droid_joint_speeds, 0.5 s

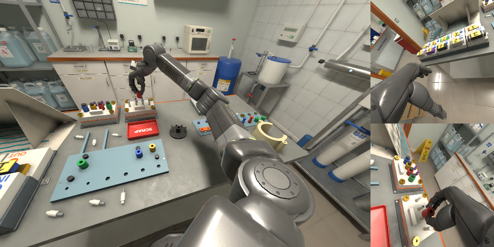R joints 87 46 -54 64 72 -75 -2, 660 -359 154, 3 1 -100, 97 25 3, 19, tips 15 30 124, 24 63 125, 6 64 125, -11 43 55, -22 42 51. L joints 74 112 -23 101 110 -96 2, 261 523 329, 0 0 -100, -100 0 0, 96, tips 15 12 123, 21 -106 124, 4 -106 125, -13 -107 122, -28 -104 102. Torso joints 229. Base. Head -48 38. Camera 100 -64 474, 46 -59 -66, -74 -67 8

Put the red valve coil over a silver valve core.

[-0.05, -0.01, 0.01, -0.09, 0.01, 0.07, -0.09, 0.96, 0.000, 0.000, 0.000, 0.000, 0.000, 0.000, 0.000, 0.000, 0.000, 0.000, 0.000, 0.000, 0.000, 0.000, 0.000, 0.00, 0.00, 0.00, 0.00, 0.00, 0.00, 0.00, 0.00, 0.000, 0.000, 0.000, 0.000, 0.000, 0.000, 0.000, 0.000, 0.000, 0.000, 0.000, 0.000, 0.000, 0.000, 0.000, 0.000, 0.000, 0.000, 0.000, 0.00, 0.00]
